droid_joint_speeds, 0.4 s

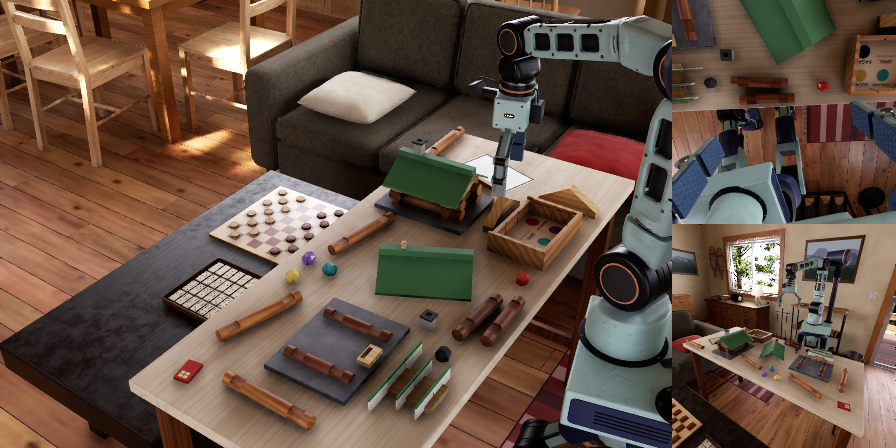R joints 28 -8 -7 114 -1 74 -35, 295 -195 319, 0 0 -100, 0 -100 0, 138. Torso joints 286. Base. Camera 47 1150 1093, 35 -76 -55, -92 -40 -3

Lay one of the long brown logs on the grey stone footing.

[0.00, 0.00, 0.00, 0.00, 0.00, 0.00, 0.00, 0.00, 0.000, 0.005, -0.068, -0.033]
